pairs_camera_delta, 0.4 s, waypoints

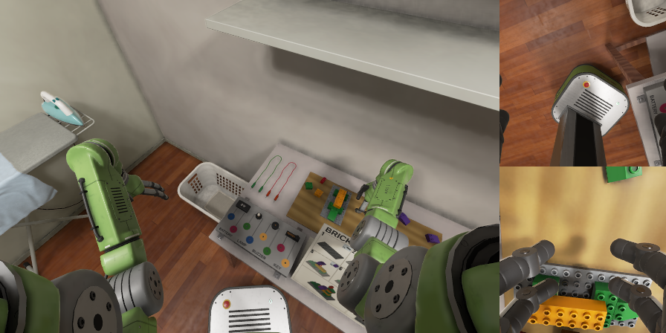R 493 168 883, 0 58 81, -37 75 -54, 44, tips 19 -30 146, 18 30 146, -18 30 146, -18 -30 146. L -357 127 669, 0 58 81, 81 -47 34, 126, tips 18 74 147, 18 -74 147, -18 -74 147, -18 74 147. Base. Camera 901, 0 -58 -81

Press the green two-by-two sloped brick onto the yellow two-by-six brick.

R: position x=+32 y=+21 z=-15 rotation rx=+0.0 ry=+21.8 rz=+30.7 grip=+1 thumb thumb_x=+0 thumb_y=+0 thumb_z=+0 index index_x=+0 index_y=+1 index_z=+0 middle middle_x=+0 middle_y=+1 middle_z=+0 ring ring_x=+0 ring_y=+0 ring_z=+0 | L: position x=+0 y=+0 z=+0
